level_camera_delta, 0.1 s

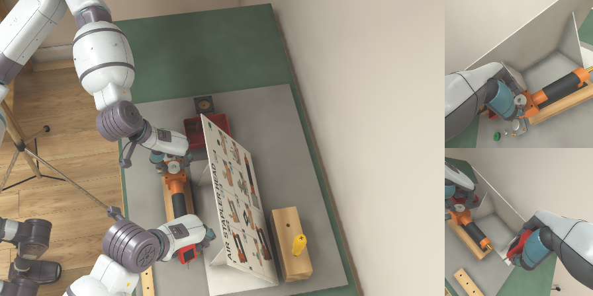R -66 1195 421, 0 100 1, 87 -1 50, 35, tips 22 29 153, 29 84 155, 6 84 154. L -112 1304 695, 0 100 0, -98 0 -18, 16, tips 21 -34 153, 23 -85 154, 9 -56 78. Base. Camera 1465, 2 87 50, 100 -2 0

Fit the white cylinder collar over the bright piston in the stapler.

R500499500500500500485t502538487i499477493m501485494 L500498500500500500485t501492499i501509498m500500500 B500500500
